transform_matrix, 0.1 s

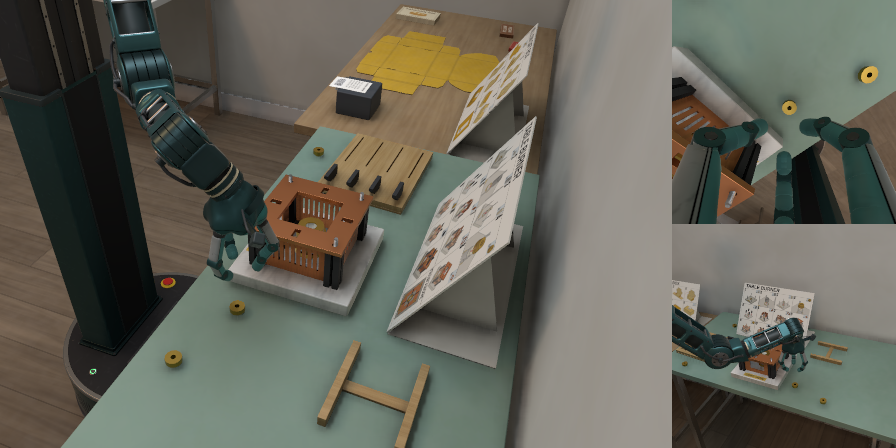R 473 -306 114, 0 1 -100, -95 -32 0, 42, tips 0 -30 152, 25 15 153, -25 14 153. Base. Camera 830 -936 768, -23 75 -62, 94 33 5
matrix: 0.316 -0.949 -0.003 0.473 -0.949 -0.316 0.011 -0.306 -0.011 -0.001 -1.000 0.114; gripper: 0.042; thumb: 0.000 -0.030 0.152; index: 0.025 0.015 0.153; middle: -0.025 0.014 0.153
base: 0.000 0.000 0.000

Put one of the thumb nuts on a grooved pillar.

matrix: 0.163 -0.987 -0.001 0.470 -0.987 -0.163 -0.001 -0.314 0.001 0.001 -1.000 0.070; middle: -0.025 0.015 0.153
